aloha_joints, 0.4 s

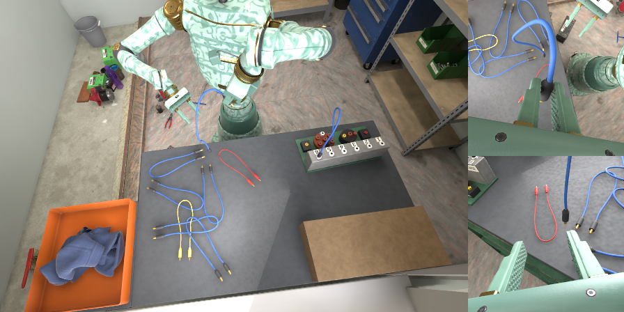R joints 70 47 -78 125 -127 43 -1, 422 -14 199, 29 79 -54, 94 -35 0, 50. L joints 133 39 -99 64 -89 124 -94, 501 223 505, 3 -46 -89, -100 -6 0, 14. Torso joints 393. Base. Camera 898 452 1028, -39 -24 -89, -39 92 -7
[2.322, 0.674, -1.731, 1.118, -1.549, 2.172, -1.648, 0.13, 1.213, 0.820, -1.360, 2.185, -2.224, 0.755, -0.018, 0.46, 0.393, 0.000, 0.000, 0.000]

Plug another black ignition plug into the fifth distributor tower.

[2.322, 0.674, -1.730, 1.118, -1.548, 2.171, -1.648, 0.00, 1.213, 0.820, -1.360, 2.185, -2.225, 0.755, -0.018, 0.46, 0.393, 0.000, 0.000, 0.000]
